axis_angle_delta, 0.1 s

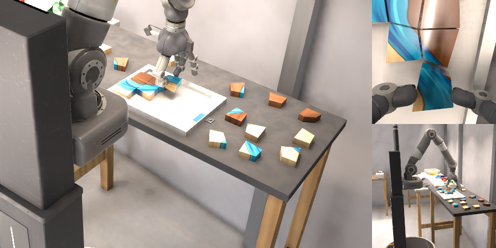R 507 22 66, 1 0 -100, 100 2 1, 41, tips 0 -33 159, 30 94 176, 0 31 161, -30 95 176. Base. Camera -679 -729 926, 70 40 -59, 55 -83 9

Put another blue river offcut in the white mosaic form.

position: -0.2 -0.3 -0.3; rotation: -0.80 0.22 -0.55 0.6; gripper: 2.6; thumb: 0.0 0.7 -0.3; index: 0.0 0.0 0.0; middle: 0.0 -1.0 -0.4; ring: 0.0 0.0 -0.1
